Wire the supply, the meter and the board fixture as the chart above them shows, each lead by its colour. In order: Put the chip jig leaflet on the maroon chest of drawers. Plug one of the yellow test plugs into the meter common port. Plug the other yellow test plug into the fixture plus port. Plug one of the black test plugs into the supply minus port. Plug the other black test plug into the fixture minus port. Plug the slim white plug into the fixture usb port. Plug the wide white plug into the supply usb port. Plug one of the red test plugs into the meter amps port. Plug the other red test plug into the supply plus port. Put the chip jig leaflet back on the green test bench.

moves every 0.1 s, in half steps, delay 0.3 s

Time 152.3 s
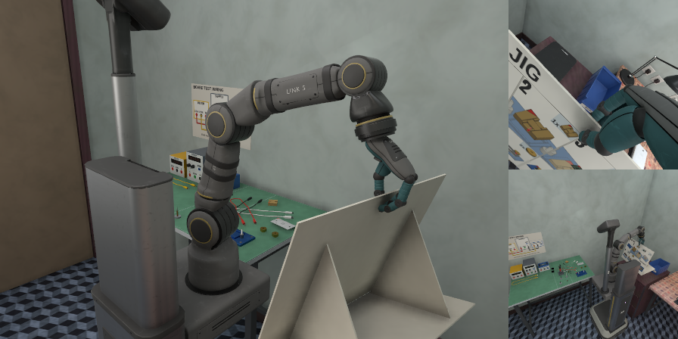C517 R557557396485597518563523426000t513532603i518542604m504542604e488533452

R496546511500476500500
R496536511
R497522507
hold
hold
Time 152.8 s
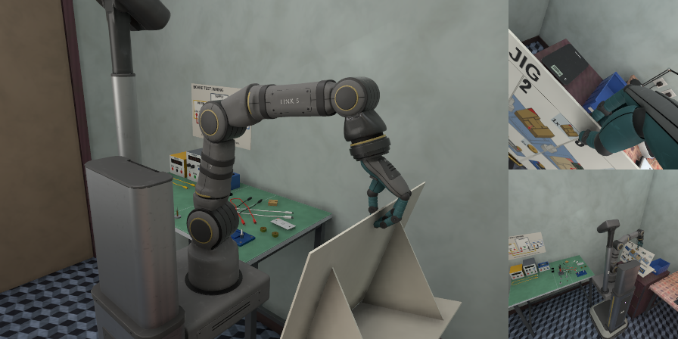C517 R556567398483597515575523437000t513532603i518542604m504542604e483533454

R502498502
hold
hold
hold
R502498500
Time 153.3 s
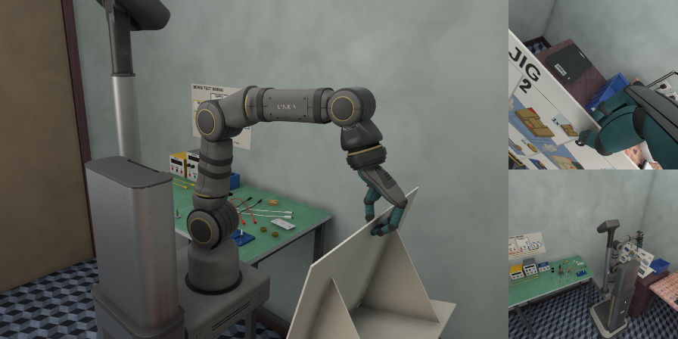C517 R556569399483597515575523438000t513532603i518542604m504542604e483533454

hold
hold
R500496500
hold
hold
